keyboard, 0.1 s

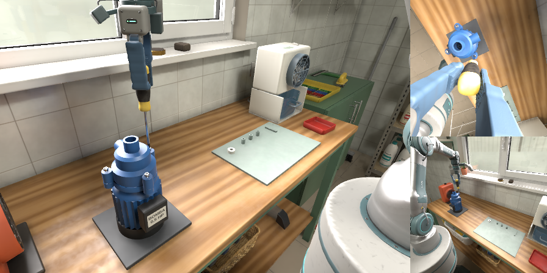R -127 169 526, 0 100 0, -3 0 100, 28. Base. Camera 539, 2 50 86, 100 -3 0

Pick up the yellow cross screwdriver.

> a4 q12 x28
